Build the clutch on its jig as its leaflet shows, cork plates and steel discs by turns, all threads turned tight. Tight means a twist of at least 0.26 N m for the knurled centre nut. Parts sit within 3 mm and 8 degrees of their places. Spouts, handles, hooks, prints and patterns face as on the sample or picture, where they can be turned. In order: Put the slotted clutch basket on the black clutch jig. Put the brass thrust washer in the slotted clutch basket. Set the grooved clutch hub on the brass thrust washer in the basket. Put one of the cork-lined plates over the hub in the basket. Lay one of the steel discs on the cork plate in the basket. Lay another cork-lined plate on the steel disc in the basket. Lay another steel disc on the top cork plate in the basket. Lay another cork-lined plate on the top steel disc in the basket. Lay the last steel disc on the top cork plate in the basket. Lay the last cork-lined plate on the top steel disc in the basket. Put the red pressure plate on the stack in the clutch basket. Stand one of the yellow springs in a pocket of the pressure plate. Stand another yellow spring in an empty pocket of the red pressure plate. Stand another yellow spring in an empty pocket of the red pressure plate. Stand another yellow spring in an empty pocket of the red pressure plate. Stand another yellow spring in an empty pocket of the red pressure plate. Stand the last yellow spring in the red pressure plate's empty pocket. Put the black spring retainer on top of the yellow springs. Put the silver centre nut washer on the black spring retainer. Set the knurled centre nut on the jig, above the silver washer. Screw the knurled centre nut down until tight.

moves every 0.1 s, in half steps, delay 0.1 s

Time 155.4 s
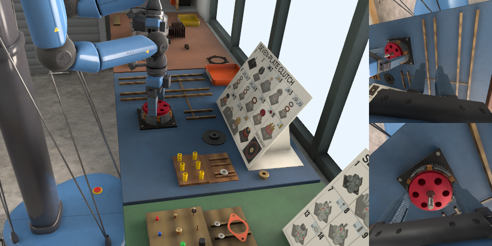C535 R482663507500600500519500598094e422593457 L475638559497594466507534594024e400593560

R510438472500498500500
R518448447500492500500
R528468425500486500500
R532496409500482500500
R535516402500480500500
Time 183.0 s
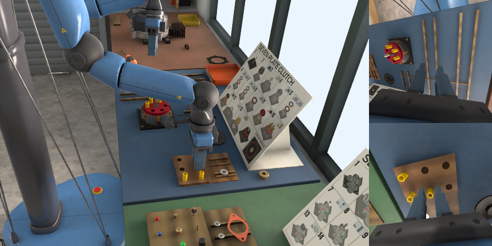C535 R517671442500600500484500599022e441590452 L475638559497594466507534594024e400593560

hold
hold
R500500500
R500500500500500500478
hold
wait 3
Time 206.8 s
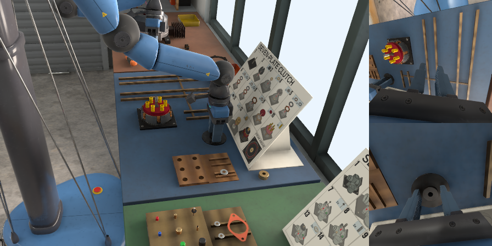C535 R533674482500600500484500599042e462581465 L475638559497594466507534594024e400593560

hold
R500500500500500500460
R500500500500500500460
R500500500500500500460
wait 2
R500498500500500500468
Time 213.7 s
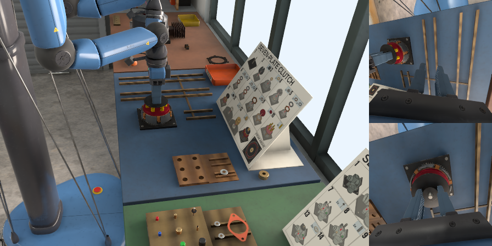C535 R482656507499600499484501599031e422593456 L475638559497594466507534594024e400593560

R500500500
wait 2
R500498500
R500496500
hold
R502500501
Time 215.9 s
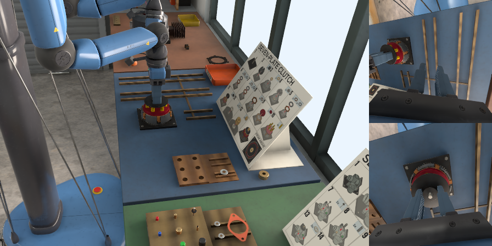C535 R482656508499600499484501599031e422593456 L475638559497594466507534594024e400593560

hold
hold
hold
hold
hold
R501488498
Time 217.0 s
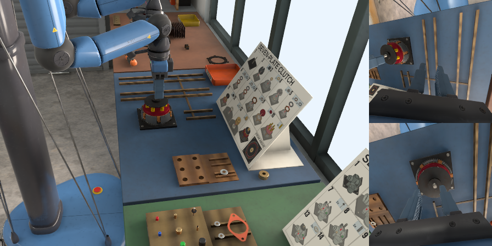C535 R486648502499600500484500599038e422593456 L475638559497594466507534594024e400593560

R553510431500500500500
R556520424
R557526422
R559526423
R560524421
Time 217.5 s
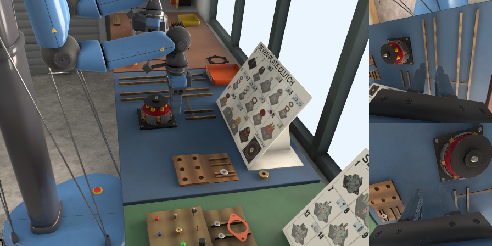C535 R502653482499600500484500599038e427592457 L475638559497594466507534594024e400593560

R560526421
R560526421
R560526421
R559526423
R559524423
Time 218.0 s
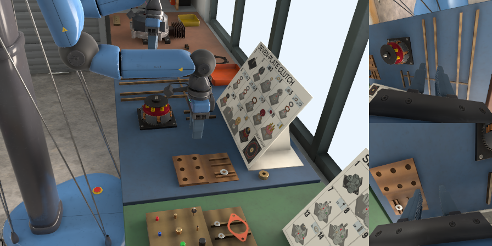C535 R517659462499600500484500599038e437591456 L475638559497594466507534594024e400593560

R562524422
R559524423
R553522431
R545518441
R531512459
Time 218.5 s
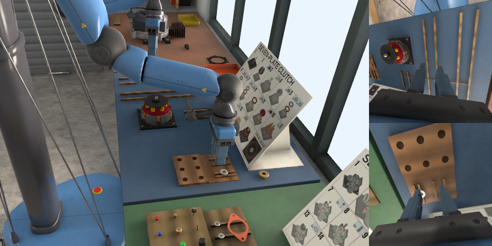C535 R533666442499600500484500599038e456585451 L475638559497594466507534594024e400593560

R519506476
R509502489
hold
hold
R499510502501500498500
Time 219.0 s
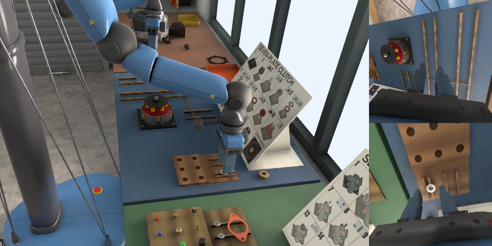C535 R537667437499600500484500599038e463582448 L475638559497594466507534594024e400593560

R499522502
R500526500
R500522500
R500514500
hold
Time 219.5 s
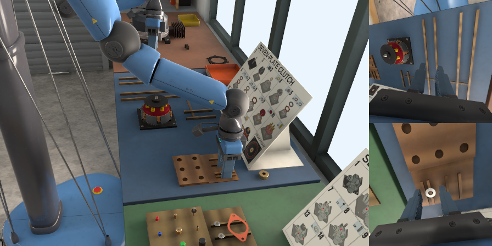C535 R537673438500600500484500599038e465581448 L475638559497594466507534594024e400593560

hold
hold
R497500501500500500462
hold
R500498500
hold
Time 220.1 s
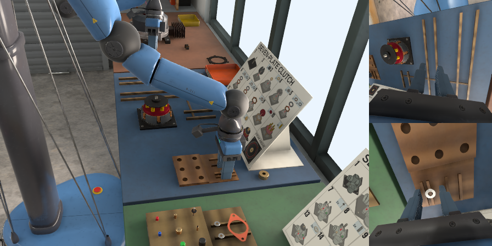C535 R536673438500600500484500599038e465580448 L475638559497594466507534594024e400593560

hold
hold
hold
R495490517
R486482527
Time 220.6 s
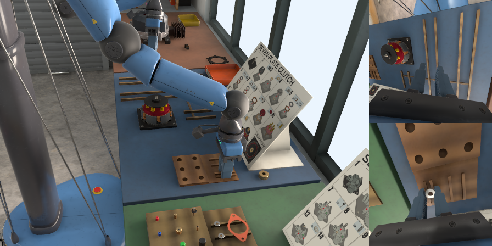C535 R537673436500600499484501599020e465580448 L475638559497594466507534594024e400593560

R473474538
R458470554
R448470567
R439474576
R438474580
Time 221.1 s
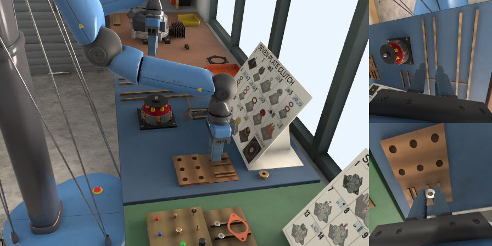C535 R528666449500600500484500599020e451587453 L475638560497594466507534594024e400593560

R439474583
R439474583
R439476583
R440476581
R438474580
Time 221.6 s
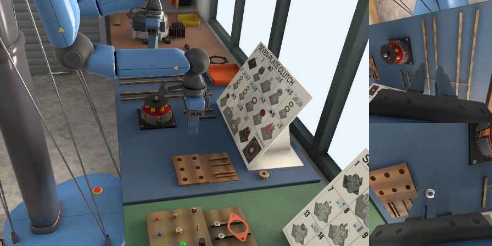C535 R511659471500600500484500599020e432592457 L475638559497594466507534594024e400593560

R437474582
R439474583
R439476583
R440478581
R445484572
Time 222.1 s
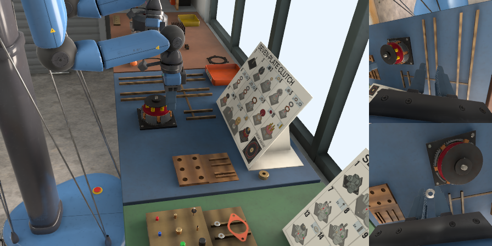C535 R493652493501600500484500599020e423593456 L475638559497594466507534594024e400593560

R454492563
R469504543
R486512522
R496508509
hold
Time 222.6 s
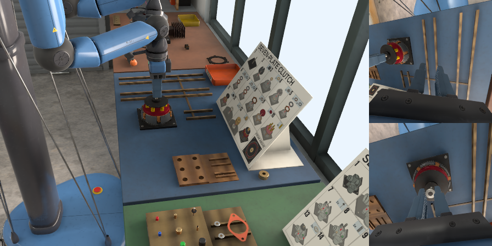C535 R483651507500600500484500599020e421593456 L475638559497594466507534594024e400593560

R500500500
hold
hold
R498504499
R496508500
R497510501
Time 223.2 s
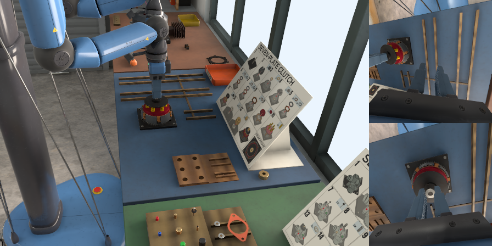C535 R482652507500600500484500599020e421593456 L475638559497594466507534594024e400593560

R500510500
R500508500
R500506500
R500504500
hold
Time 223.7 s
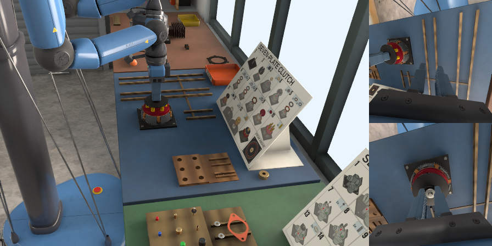C535 R482654508500600500484500599020e421593456 L475638559497594466507534594024e400593560

hold
R500500500500500500518
hold
hold
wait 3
R501496498
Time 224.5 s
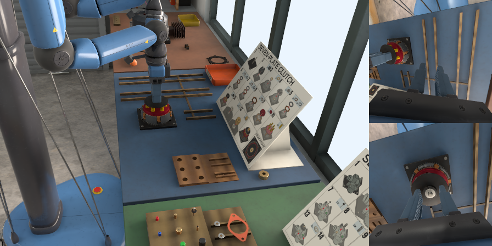C535 R482654508500600500484500599038e421593456 L475638559497594466507534594024e400593560

R499486497
R501474494
R507464475501492498500
R513460453504484495500
R520472432505476493500
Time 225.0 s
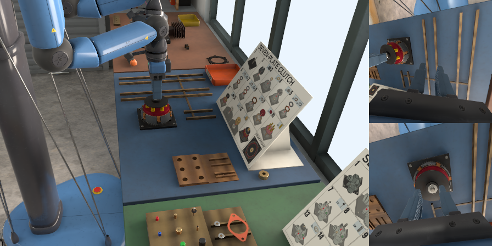C535 R483649505501600501482500598038e420593455 L475638559497594466507534594024e400593560

R525486415508468492500
R527494405508464491500
R529496401507464488500
R529498401507466488500
R531498402508466491500
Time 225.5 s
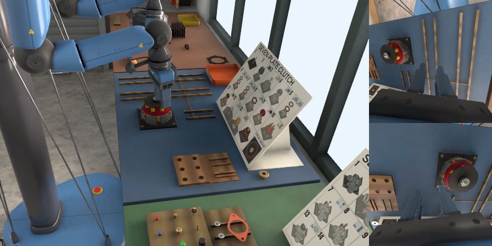C535 R491644479508599511451494587038e409592452 L475638559497594466507534594024e400593560

R531498402508464491500
R529498401507464490500
R529498401507466490500
R529498401508466491500
R529498401508464491500
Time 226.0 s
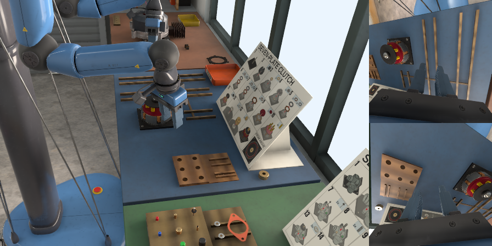C535 R498644455511597522427493568038e413593456 L475638559497594466507534594024e400593560

R530498400507464490500
R530498400507464490500
R528496403508466491500
R526496409508468491500
R522498418506470492500
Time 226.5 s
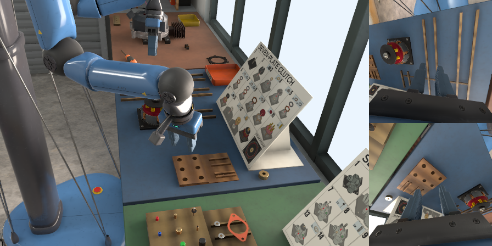C535 R507643428511593534408496539038e431592448 L475638559497594466507534594024e400593560

R514498441502478494500
R509498465502488496500
R504498484501494498500
hold
hold
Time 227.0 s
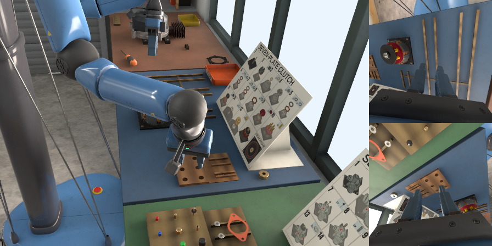C535 R511643413509591540402500521038e442589438 L475638559497594466507534594024e400593560

hold
B500499501
B503495511
B508487527
B512479544
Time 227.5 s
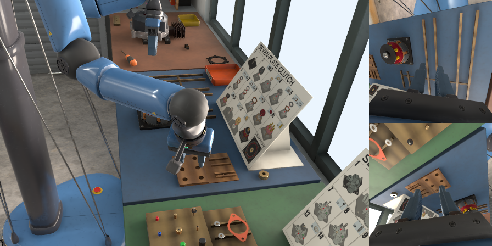C535 R512643414508591540402500520038e443589438 L475638560498594466506534594024e400593559

B515474554
B516474557
B515476551
B511482538
B505491521
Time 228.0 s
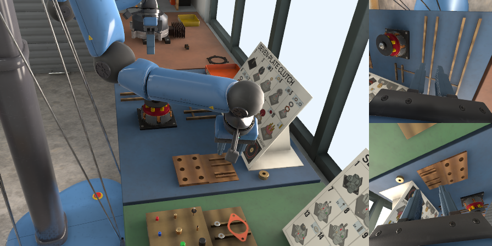C535 R538643427500591541400500501038e465589437 L473638562504594466488534593024e399593548

hold
hold
hold
hold
hold
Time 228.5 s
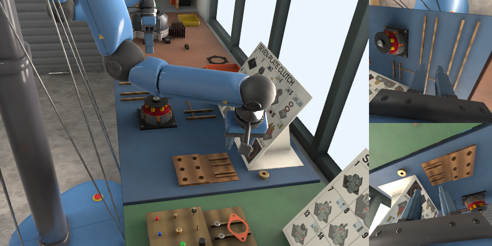C535 R541642431499591540400500497038e468589438 L471638564506594466484535593024e399593546

hold
hold
hold
hold
R497500501 L497500501
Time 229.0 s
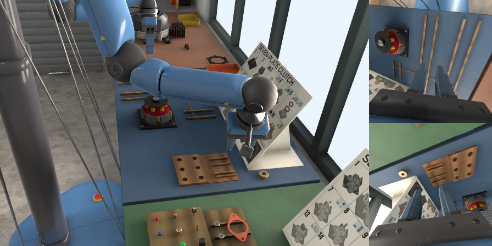C535 R542643430499591541400500498038e469589438 L473638563505594466484534593024e399593546

R500510500e500512500 L500510500e500512500
R501528498e500528500 L501528498e500528500
R503542499e500538500 L501542498e500538500
R502550501e500540500 L500550500e500540500
R500546500e500540500 L499546502e500540500
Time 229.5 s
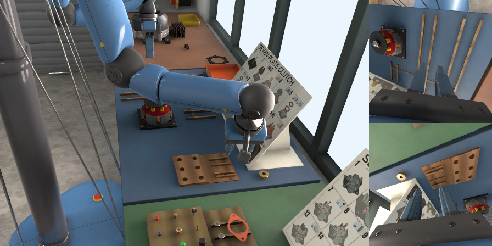C535 R542649430499591541400500498038e469594438 L472643564505594466484534593024e399598546

R498540499e500540500 L499540502e500540500
R498534499e500540500 L500534500e500540500
R500522500e500538500 L500524500e502538501
R500508500
hold
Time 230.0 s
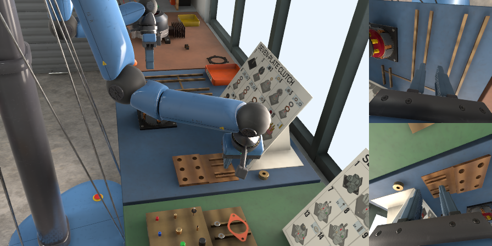C535 R542659431499591541400500498038e469605438 L472654564506594466484534593024e399609546

L500498500
hold
hold
R511504505
R527508509500498500500
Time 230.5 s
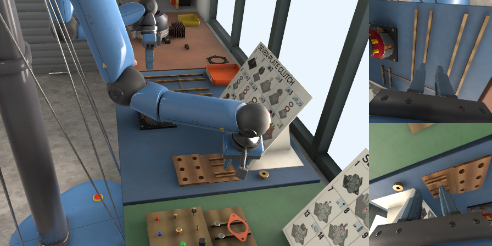C535 R542659431499591541400500498038e469605438 L472654564506594466484534593024e399609546

R552516516500494500500
R571524522500492500500
R581526524500492500500
R578524522500492500500
R556516517498494499500
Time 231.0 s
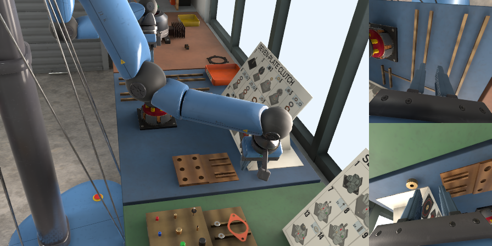C535 R559665436496591541400499491038e488596435 L472654564506594466484534593024e399609546

R534508512499496497500
R516502504
hold
hold
hold
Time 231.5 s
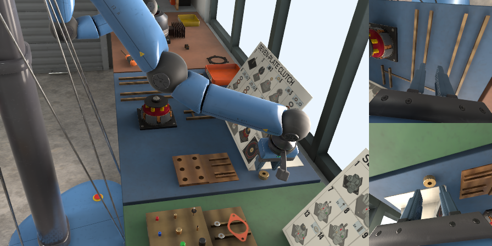C535 R566667438496591540401500489038e494593435 L472654564506594466484534593024e399609546

R500508500
R500516500
R498522499
R498526499
R500524500499500502500
